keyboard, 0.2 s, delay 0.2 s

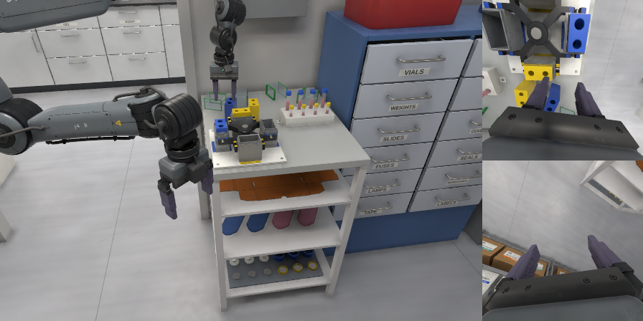R -118 503 543, 0 100 0, 67 0 74, 94. L -62 514 1094, -1 100 1, -100 -1 0, 51. Base. Camera 679, -1 59 81, 100 1 0

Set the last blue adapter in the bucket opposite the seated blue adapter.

L> d5 f20 w42 e4
